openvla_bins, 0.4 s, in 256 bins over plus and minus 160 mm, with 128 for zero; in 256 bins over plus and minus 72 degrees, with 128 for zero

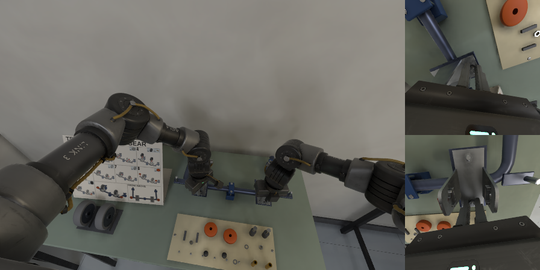R 255 264 759, 0 68 73, 100 -1 0, 12. L -12 236 788, 0 68 73, -70 52 -49, 13. Base. Camera 816, 0 -69 -73

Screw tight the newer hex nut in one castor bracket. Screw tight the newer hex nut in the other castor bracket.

128 128 128 128 132 133 0 129 128 128 128 128 129 66 128 128 128
